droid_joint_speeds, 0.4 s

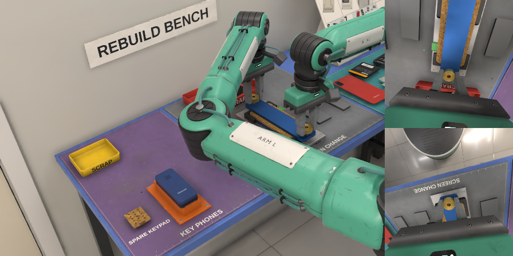R joints 91 18 -86 107 -89 94 -87, 487 15 57, 1 0 -100, 7 100 0, 27. L joints 86 12 -78 70 83 -99 56, 683 15 59, -1 -1 -100, 2 100 -1, 27. Torso joints 479. Base. Camera -119 690 719, 70 -41 -58, -56 -82 -11

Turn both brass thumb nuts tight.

[0.01, 0.01, -0.03, 0.01, 0.00, -0.03, 2.09, 1.00, 0.02, 0.00, -0.06, 0.01, 0.03, 0.04, -2.01, 1.00, 0.006, 0.000, 0.000, 0.000]
